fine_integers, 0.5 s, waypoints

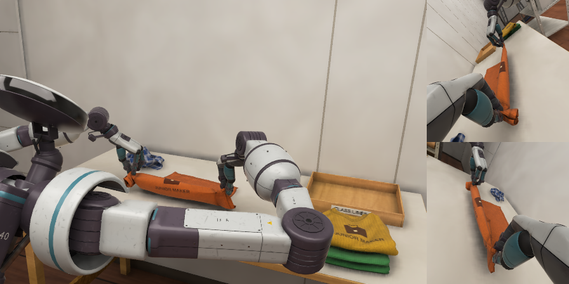R 722 -295 900, 8 2 -100, 64 76 7, 0, tips 20 48 154, 30 64 155, 6 57 153. L 721 127 897, 15 2 -99, -39 92 -4, 0, tips 19 -47 154, 28 -65 156, 6 -63 154. Base. Camera -501 -771 1487, 87 38 -30, 41 -91 3
72190,-29469,89994,10593,28876,747,0,2015,4792,15377,3046,6387,15532,607,5698,15290,72130,12670,89690,-6010,29291,-104,0,1899,-4748,15407,2775,-6516,15552,631,-6340,15389,0,0,0

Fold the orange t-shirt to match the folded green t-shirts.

70007,-29472,88937,10537,29128,478,0,2353,6910,14608,2889,4796,14933,676,5392,15176,69973,12705,88637,-5900,29475,58,0,2395,-7067,14537,2843,-4716,14841,667,-5808,15204,-17,-16,-1
